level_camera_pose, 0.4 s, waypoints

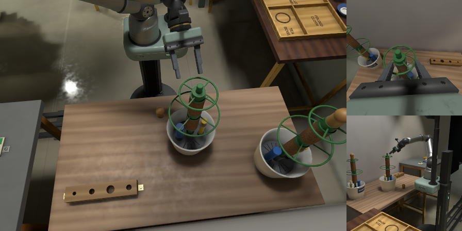R 54 521 412, 22 62 -76, -96 0 -28, 59. Camera 980, 1 89 45, 100 -1 0
R514630353522562424404500472059

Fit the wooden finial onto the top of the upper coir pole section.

R497641358542563434416500446059
